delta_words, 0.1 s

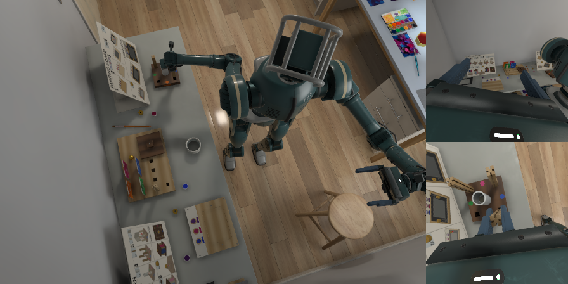R -187 1411 886, -8 91 40, 98 -1 22, 17. L 548 994 161, -99 7 -9, -7 24 97, 110. Base. Camera 1571, 2 95 30, 100 -3 0

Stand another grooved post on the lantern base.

R down 16 away 2 tipaway 0 close 17 L right 0 B500500500
